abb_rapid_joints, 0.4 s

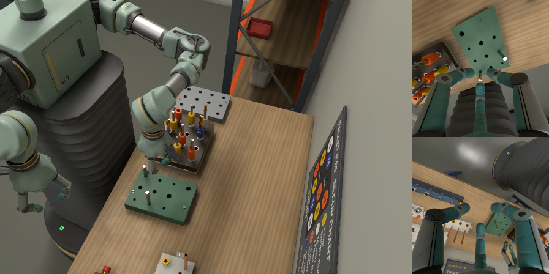R joints 100 81 -75 140 -118 132 104, 281 -354 280, 0 0 -100, 0 100 0, 45, tips 0 -31 146, 26 15 146, -26 15 146. L joints 84 -1 -83 92 -137 120 -25, 426 -95 172, 0 1 -100, 24 -97 -1, 26, tips 0 21 146, 18 -11 146, -18 -11 147. Torso joints 411. Base. Camera 759 -586 1041, -22 58 -78, 91 41 5
T_ROB_R: MoveAbsJ [100.0,80.5,-75.0,139.6,-118.0,132.1,103.5], vmax, fine, tool0;
T_ROB_R: g_MoveTo 44.7;
T_ROB_R: Set_thumb [0.0,-30.6,146.3];
T_ROB_R: Set_index [26.2,15.1,146.5];
T_ROB_R: Set_middle [-26.2,15.1,146.5];
T_ROB_L: MoveAbsJ [84.1,-0.7,-83.5,92.3,-136.6,120.0,-24.5], vmax, fine, tool0;
T_ROB_L: g_MoveTo 26.2;
T_ROB_L: Set_thumb [0.0,21.1,146.0];
T_ROB_L: Set_index [18.1,-10.8,146.5];
T_ROB_L: Set_middle [-18.1,-10.8,146.5];
Set_torso [410.8];
Set_base [0.0,0.0,0.0];

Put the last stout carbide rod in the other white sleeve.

T_ROB_R: MoveAbsJ [100.0,80.3,-74.9,139.7,-117.9,132.1,103.8], vmax, fine, tool0;
T_ROB_R: g_MoveTo 44.8;
T_ROB_R: Set_thumb [0.0,-30.9,146.2];
T_ROB_R: Set_index [26.4,14.8,146.7];
T_ROB_R: Set_middle [-26.4,14.8,146.7];
T_ROB_L: MoveAbsJ [80.3,-10.9,-86.5,79.1,-138.5,114.5,-24.4], vmax, fine, tool0;
T_ROB_L: g_MoveTo 26.1;
T_ROB_L: Set_thumb [0.0,20.5,145.9];
T_ROB_L: Set_index [18.2,-11.0,146.5];
T_ROB_L: Set_middle [-19.0,-11.3,146.5];
